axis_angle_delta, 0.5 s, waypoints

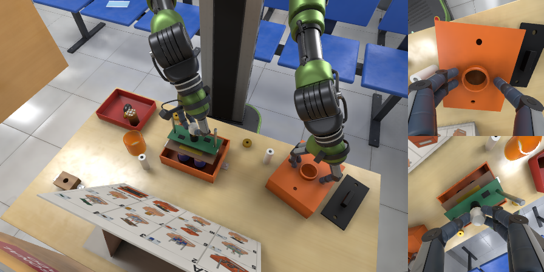R 510 33 148, -5 -6 -100, -59 -81 8, 17, tips 0 -16 143, 12 17 145, -12 19 146. L 513 362 75, 0 -1 -100, 46 89 -1, 62, tips 0 41 146, 12 -39 147, -12 -39 147. Base. Camera 888 181 693, -54 -17 -82, -27 96 -2

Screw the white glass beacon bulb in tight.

right position: 0.1 0.1 0.1; rotation: 0.03 -0.07 -1.00 15.9; gripper: 0.2; thumb: 0.0 2.6 -1.3; index: 0.0 -2.1 -0.9; middle: 0.0 -2.4 -1.0
left position: 0.0 0.0 0.0; gripper: 6.2; index: 0.0 0.0 0.0; middle: 0.0 0.0 0.0
